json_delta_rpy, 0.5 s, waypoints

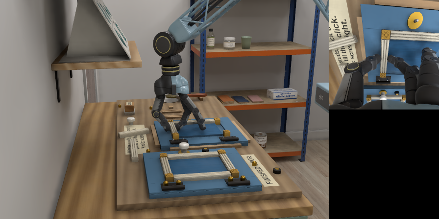R 711 32 61, -3 0 -100, -99 -12 3, 15, tips 0 -20 176, 30 107 171, 0 18 178, -30 97 176. Base. Camera 742 1293 507, 0 -95 -30, -100 1 -1

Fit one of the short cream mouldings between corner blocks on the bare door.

{"arm": {"position": {"x": -2.7, "y": 0.0, "z": -4.9}, "rotation": {"roll": 0.0, "pitch": 0.0, "yaw": 0.1}, "grip": 0.00, "thumb": {"thumb_x": 0.0, "thumb_y": 7.9, "thumb_z": -2.6}, "index": {"index_x": 0.0, "index_y": 0.7, "index_z": -0.5}, "middle": {"middle_x": 0.0, "middle_y": -11.1, "middle_z": -4.4}, "ring": {"ring_x": 0.0, "ring_y": -0.4, "ring_z": 0.2}}}
